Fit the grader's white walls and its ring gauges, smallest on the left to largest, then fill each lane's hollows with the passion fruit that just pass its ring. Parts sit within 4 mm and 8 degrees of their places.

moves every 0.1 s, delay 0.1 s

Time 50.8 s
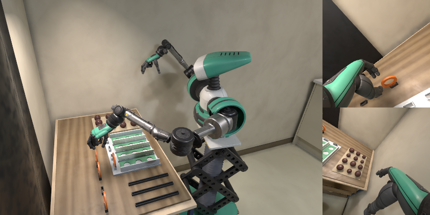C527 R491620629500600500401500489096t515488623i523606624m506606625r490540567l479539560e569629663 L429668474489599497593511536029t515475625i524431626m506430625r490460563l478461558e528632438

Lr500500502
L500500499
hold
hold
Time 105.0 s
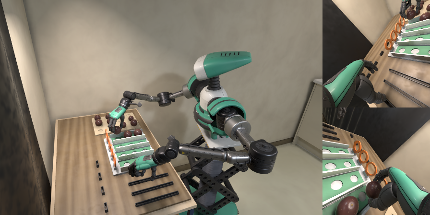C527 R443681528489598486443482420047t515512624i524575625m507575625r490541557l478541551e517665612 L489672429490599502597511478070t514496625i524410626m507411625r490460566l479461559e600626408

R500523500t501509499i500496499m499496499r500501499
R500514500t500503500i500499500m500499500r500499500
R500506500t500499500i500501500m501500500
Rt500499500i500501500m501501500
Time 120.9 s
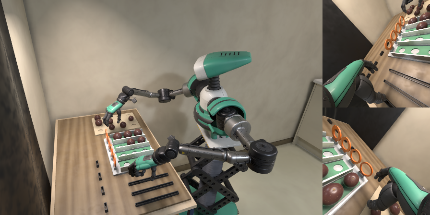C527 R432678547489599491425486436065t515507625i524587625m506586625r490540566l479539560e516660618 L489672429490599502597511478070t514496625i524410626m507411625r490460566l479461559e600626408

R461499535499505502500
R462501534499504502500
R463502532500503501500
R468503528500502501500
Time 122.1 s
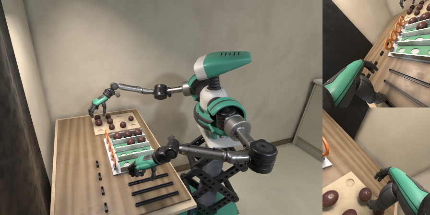C527 R404680573486599490420483443065t515507625i524587625m506586625r490540566l479539560e509650611 L489672429490599502597511478070t514496625i524410626m507411625r490460566l479461559e600626408

R500519500t500502500i500497500m500497500
R500524499i500498500m500499500
R500523499t501507500i500496500m500497499r500500498l500500498
R500520500t500504500i500496500m500496500r499500500l501500500
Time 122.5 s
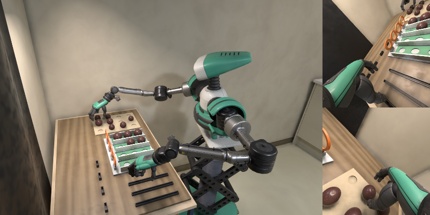C527 R404688573486599490420483443061t515509625i524585625m506585625r490540566l479539560e510653610 L489672429490599502597511478070t515496625i524410626m507411625r490460566l479461559e600626408

R500517500t500504500i500495500m500495500
R500510500t500504500i500495500m500495500r500500501l500500501
Ri500495500m500495500
Rt500504500i500495500m500495500
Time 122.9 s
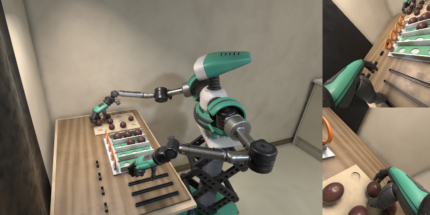C527 R404694573486599490420483443050t515514625i524579625m506579625r490540566l479539560e510655609 L489672429490599502597511478070t514496625i524410626m507411625r490460566l479461559e600626408

Rt500499500i500495500m500495500
Ri500499500m500495500
Rt500503500i500499500m500499500
Rt500510499i500498500m500499500r500500498l501501498
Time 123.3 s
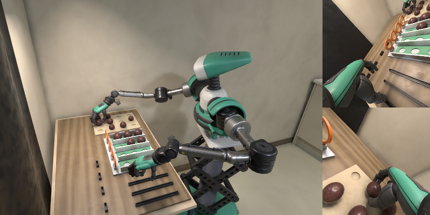C527 R404694573486599490420483443047t515513625i524575625m506574625r490540566l478539560e510655609 L489672429490599502597511478070t514496625i524410626m507411625r490460566l479461559e600626408

Rt501515498i499495499m500498499r500500497
R501498500t501512498m500496498l501500497
R502487498t501512498i499492499m500493498r500500497l501500497
R504475494r500500497
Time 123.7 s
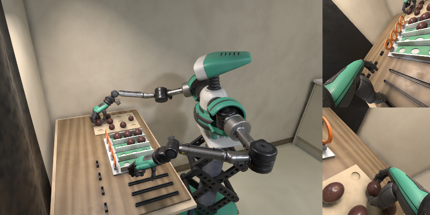C527 R404693573486599490420483443043t515517624i524575625m506575625r490540563l479539557e511655609 L489672429490599502597511478070t514496625i524410626m507411625r490460566l479461559e600626408

R509463489500498500500r500500497l500500498
R514457483500497500500r500500497l500500498e499491510
R520460476500496500500
R525469470500495500500r500501497l500501498
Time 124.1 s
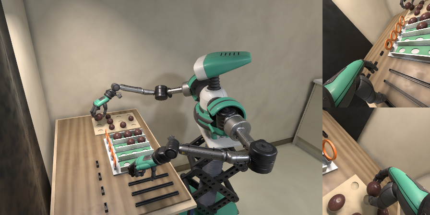C527 R407679568486598490421483441042t515517624i524574625m506574625r490540560l479540554e510653612 L489672429490599502597511478070t514496625i524410626m507411625r490460566l479461559e600626408

R528481465500493500500
R531493461500493500500
R532499459499493499500r499501499l500501498
R532499459499492499500
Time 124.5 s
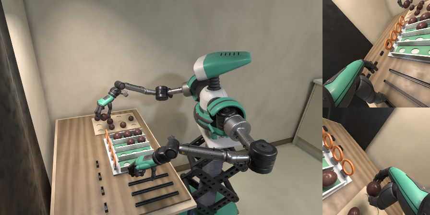C527 R419671553486598489427483434042t515517624i524574625m506574625r490541557l479540552e511654614 L489672429490599502597511478070t514496625i524410626m507411625r490460566l479461559e600626408

R532500459500492500500
R532500459500493500500r500501499
R532500459500493499500
R532500460500492499500
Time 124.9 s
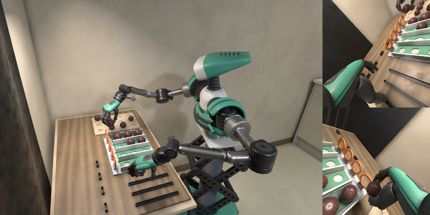C527 R434671533488598487435483426042t515517624i524574625m506574625r490542556l478541551e512658611 L489672429490599502597511478070t514496625i524410626m507411625r490460566l479461559e600626408

R530505462499493500500e500505489
R528512465499495500500
R523520470500497500500
R518527477
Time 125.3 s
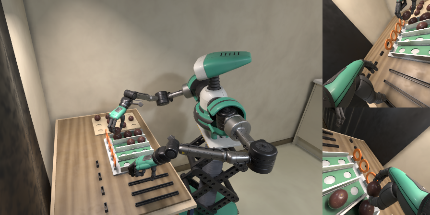C527 R445673518489598486442482421042t515517624i524574625m506574625r490542556l478541551e512661606 L489672429490599502597511478070t514496625i524410626m507411625r490460566l479461559e600626408

R512529485
R507527491
R503524497499500500500
R501521500t500509499i500495499m500496499r500501500
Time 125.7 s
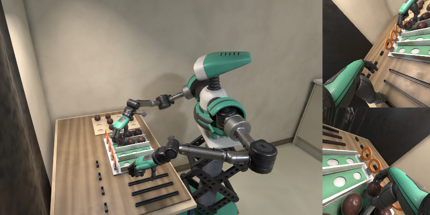C527 R451687510490599486443483420042t515517624i524574625m506574625r490542556l478541551e515667603 L489672429490599502597511478070t515496625i524410626m507411625r490460566l479461559e600626408

R500514500t500503500i500498500m500499500r500501500
R500505500t500499500i500501500m500501500r500499500
R500501500t500499500i500502500m500501500r500499500
Rt500499500i500502500m500502500
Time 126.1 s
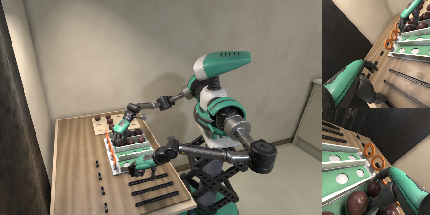C527 R451692510490598486443482420045t515515624i524575626m506575625r490542556l478541551e517669603 L489672429490599502597511478070t514496625i524410626m507411625r490460566l479461559e600626408

Rt500498500i500502500m500502500
Rt500496500i500504500m500504500
hold
Rt500499500i500504500m500503500r500498502l501498502
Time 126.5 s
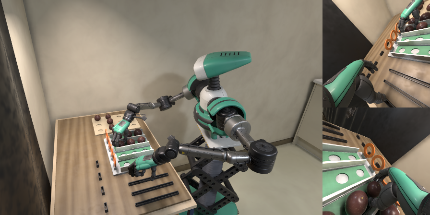C527 R451692510490598486443482420051t515512624i524579626m506579625r490542556l478541551e517669603 L489672429490599502597511478070t514496625i524410626m507411625r490460566l479461559e600626408

R500497500t500499500m500503500r500499506l500498505
R500488502t500498500i500504500m500504500r500499506
R500477506
R498469518501501500500r500500502l501500502
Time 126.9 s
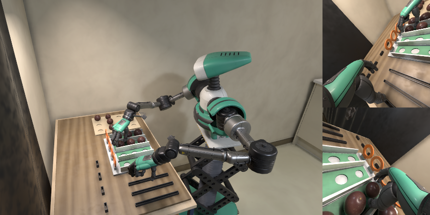C527 R451688511490598486443482420057t515510624i524583626m507583625r490540562l478539555e516669603 L489672429490599502597511478070t514496625i524410626m507411625r490460566l479461559e600626408

R497467531502502499500m500501500r500500502
R496478542502503498500r500500502l500500502
R495490549502503498500r500500502l500500502
R494498552502503498500r500500502
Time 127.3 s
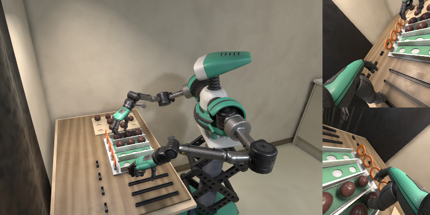C527 R450678525491599488440485422060t515510624i524584626m507584625r490540564l479539557e515664611 L489672429490599502597511478070t514496625i524410626m507411625r490460566l479461559e600626408

R494499553502503498500l500500502
R494500552502504498500e513493533
R494500551502504498500
R495503550502503498500
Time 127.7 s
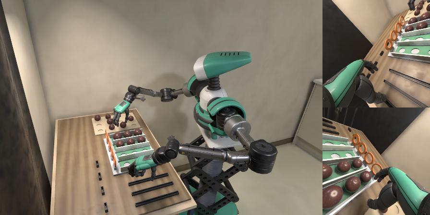C527 R448677548492599491435488425060t515510624i524584626m507584625r490540566l478539559e521662625 L489672429490599502597511478070t514496625i524410626m507411625r490460566l479461559e600626408

R495506547502502499500
R496508538
R497509527
R498507514
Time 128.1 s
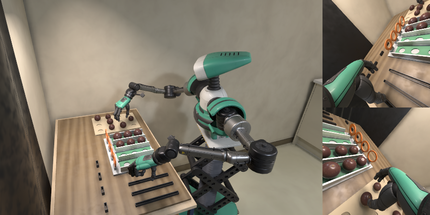C527 R446680566493600493433491426060t515510624i524584626m507584625r490540566l478539560e528660635 L489672429490599502597511478070t514496625i524410626m507411625r490460566l479461559e600626408

R499502505
hold
hold
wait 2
R500509499500501499500
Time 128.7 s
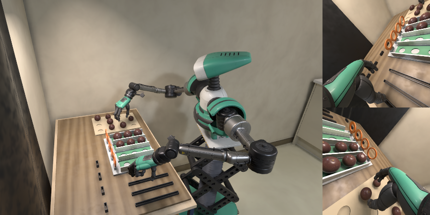C527 R446681569493600493433491426060t515510624i524584626m507584625r490540566l478539560e529660637 L489672429490599502597511478070t514496625i524410626m507411625r490460566l479461559e600626408

R501519499t500503500i500497500m500497500
R501523500i500499500m500499500l501500500
R500521501t501508500i499496500m500497500r500500498l501500498
R500520501t500504500i500496500m500496500r500500501l501500500
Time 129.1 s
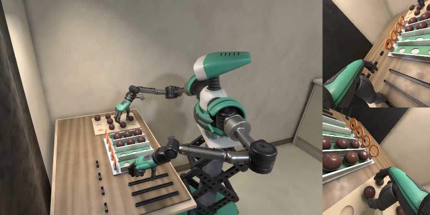C527 R446688569494600493432491427056t515511624i524582626m507582625r490540566l478539560e531662637 L489672429490599502597511478070t514496625i524410626m507411625r490460566l479461559e600626408

R500517500t500504500i500495500m500495500r500500501
R501509500t500504500i500495500m500495500l500500501
Ri500495500m500495500
R500500500t500504500i500495500m500495500
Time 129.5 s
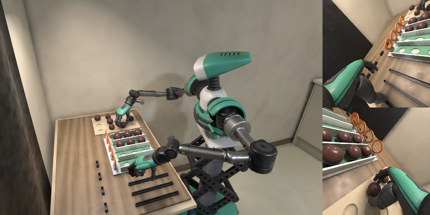C527 R446695569494600493432491427046t515517624i524577626m506578625r490540566l479539560e532664637 L489672429490599502597511478070t514496625i524410626m507411625r490460566l479461559e600626408

Rt500504500i500494500m500495500
Rt500499500i500497500m500501500
Rt500504499m500499499r500500499
Rt500509498i499497499m500497499r500500497l500500498
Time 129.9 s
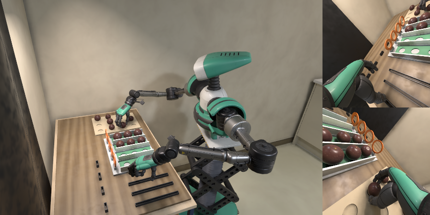C527 R446695569494600493432491427041t515518625i524573626m506574626r490540566l479539560e532664637 L489672429490599502597511478070t514496625i524410626m507411625r490460566l479461559e600626408

Rt501512498i499496499m500495499
R501497500t501508499i499496499m500496499r500500497l501500497
R503487497i500495499m500495499r500500497
R505474492r500500497l501501497
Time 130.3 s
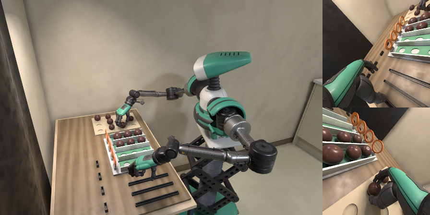C527 R446695569494600494432491427039t515520624i524573626m507574625r490540563l479539557e532664637 L489672429490599502597511478070t514496625i524410626m507411625r490460566l479461559e600626408

R510464485t500508499r500500497
R516460477
R522468468r500500497l500500498
R527480460t500510498l500500498
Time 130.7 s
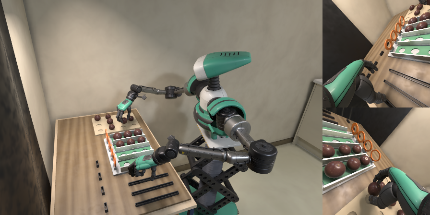C527 R451681562494600493432491427038t515520624i524572625m507573625r490540560l479540555e529662636 L489672429490599502597511478070t514496625i524410626m507411625r490460566l479461559e600626408

R529491456t501511498i499495499l500500498
R529497456t501512498m499495499r499501498l500501498
R530500455t501511498
R530500455
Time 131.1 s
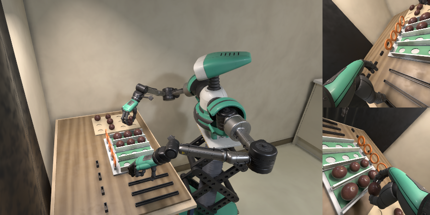C527 R462676544494600494432491427038t515520624i524572625m506573625r490540558l479540552e525663629 L489672429490599502597511478070t515496625i524410626m507411625r490460566l479461559e600626408

R530500455r500502499l500501499e488504474
R530500455500499500500
R530500456
R530503457
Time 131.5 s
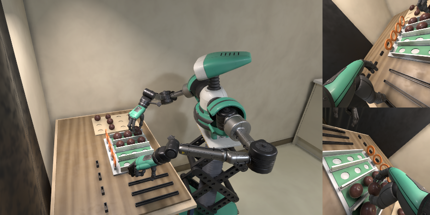C527 R473676527494600494433492427038t515520624i524572625m506573625r490542556l478542551e519666618 L489672429490599502597511478070t514496625i524410626m507411625r490460566l479461559e600626408

R526511462
R522519468
R516524478
R509525487
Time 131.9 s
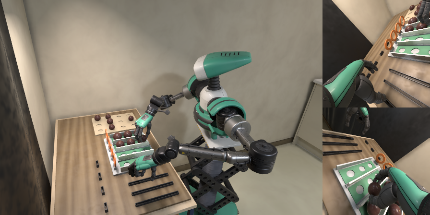C527 R485679509494600494433492426037t515520624i524572625m506573625r490543556l478542551e517669605 L489672429490599502597511478070t514496625i524410626m507411625r490460566l479461559e600626408

R504524494
R502522499t500508499i500496499m500496499
R500514501t500503500i500499500m500499500
R500506500t500499500i500501500m500501500
